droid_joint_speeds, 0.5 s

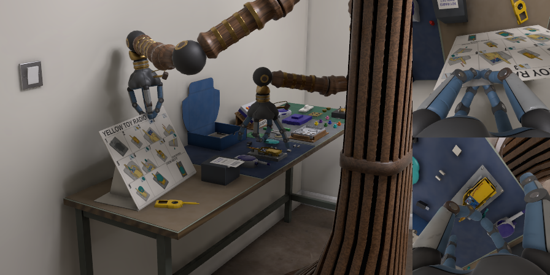R joints -85 -20 49 114 14 -102 -50, 423 -119 78, -1 -4 -100, -1 100 -4, 4, tips 0 -11 163, 116 0 177, 0 12 163, -116 0 177. L joints 50 57 -81 85 62 -103 -13, 684 322 255, -17 0 -98, -69 71 12, 7, tips 0 12 178, 11 0 178, -2 -15 179, -12 -2 179. Torso joints 565. Base. Camera -669 1949 783, 53 -80 -28, -83 -56 -1

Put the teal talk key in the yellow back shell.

[0.00, 0.00, 0.00, 0.00, 0.00, 0.00, 0.00, 1.00, 0.000, 0.000, 0.000, 0.000, 0.000, 0.000, 0.000, 0.000, 0.000, 0.000, 0.000, 0.000, -0.01, 0.00, 0.00, 0.00, 0.00, 0.00, 0.01, 1.00, 0.000, 0.000, 0.000, 0.002, -0.002, 0.000, 0.002, 0.000, -0.002, 0.002, -0.001, -0.002, 0.000, 0.000, 0.000, 0.000]
